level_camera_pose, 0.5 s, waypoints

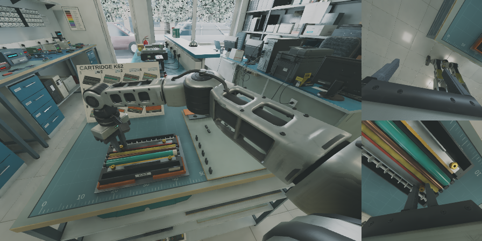R -229 370 331, 0 100 0, -40 0 -92, 19. L -478 212 13, 0 100 0, 91 0 42, 110. Base. Head -25 37. Camera 432, 0 60 80, 100 0 0
R443593333500600500460500408019 L380553253500600500591500542110 B500500500 E500500

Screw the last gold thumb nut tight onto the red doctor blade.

R443593333500600500458500409000
